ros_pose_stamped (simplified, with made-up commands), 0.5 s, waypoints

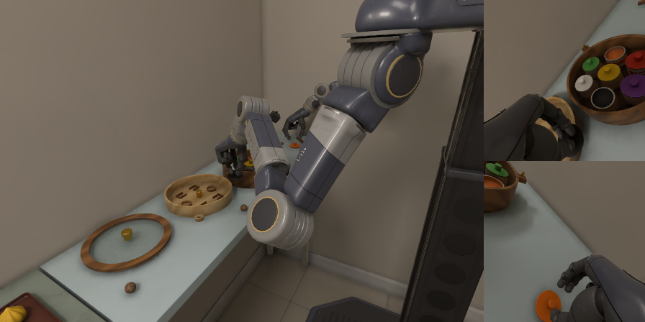R 458 -403 50, 1 2 -100, 96 29 1, 32, tips 15 23 125, 23 70 125, 6 70 125, -10 40 66, -21 39 60. L 455 102 93, -1 0 -100, -93 37 1, 5, tips 15 -36 124, 24 -53 125, 6 -58 125, -10 -43 56, -22 -42 51. Base. Camera 30 731 448, 50 -78 -39, -85 -52 -5
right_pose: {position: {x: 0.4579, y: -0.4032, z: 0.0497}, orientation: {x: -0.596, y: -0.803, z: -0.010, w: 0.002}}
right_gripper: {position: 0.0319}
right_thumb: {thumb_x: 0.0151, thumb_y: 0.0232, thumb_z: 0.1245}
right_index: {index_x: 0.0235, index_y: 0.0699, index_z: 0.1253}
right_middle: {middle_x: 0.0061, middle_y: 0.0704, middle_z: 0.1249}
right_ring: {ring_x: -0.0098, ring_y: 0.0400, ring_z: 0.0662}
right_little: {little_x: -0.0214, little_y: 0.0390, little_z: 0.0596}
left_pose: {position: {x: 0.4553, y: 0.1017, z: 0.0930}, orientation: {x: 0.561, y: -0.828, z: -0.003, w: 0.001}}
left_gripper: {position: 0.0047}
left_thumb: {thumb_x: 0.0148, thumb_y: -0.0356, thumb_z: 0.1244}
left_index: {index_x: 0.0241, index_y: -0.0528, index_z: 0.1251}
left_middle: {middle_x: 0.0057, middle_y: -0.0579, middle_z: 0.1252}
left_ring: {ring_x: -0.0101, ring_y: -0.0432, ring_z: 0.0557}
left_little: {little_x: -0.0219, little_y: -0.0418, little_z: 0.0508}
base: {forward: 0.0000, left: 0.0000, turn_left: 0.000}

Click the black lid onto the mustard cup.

right_pose: {position: {x: 0.4579, y: -0.4030, z: 0.0499}, orientation: {x: -0.594, y: -0.804, z: -0.009, w: 0.001}}
right_gripper: {position: 0.0324}
right_thumb: {thumb_x: 0.0152, thumb_y: 0.0233, thumb_z: 0.1245}
right_index: {index_x: 0.0235, index_y: 0.0700, index_z: 0.1253}
right_middle: {middle_x: 0.0070, middle_y: 0.0701, middle_z: 0.1249}
right_ring: {ring_x: -0.0099, ring_y: 0.0398, ring_z: 0.0655}
right_little: {little_x: -0.0209, little_y: 0.0391, little_z: 0.0590}
left_pose: {position: {x: 0.4694, y: 0.0032, z: 0.0864}, orientation: {x: 0.560, y: -0.829, z: 0.000, w: 0.001}}
left_gripper: {position: 0.0000}
left_thumb: {thumb_x: 0.0168, thumb_y: -0.0536, thumb_z: 0.1179}
left_index: {index_x: 0.0219, index_y: -0.0450, index_z: 0.1222}
left_middle: {middle_x: 0.0057, middle_y: -0.0474, middle_z: 0.1202}
left_ring: {ring_x: -0.0100, ring_y: -0.0428, ring_z: 0.0556}
left_little: {little_x: -0.0214, little_y: -0.0416, little_z: 0.0510}
base: {forward: 0.0002, left: 0.0000, turn_left: 0.000}
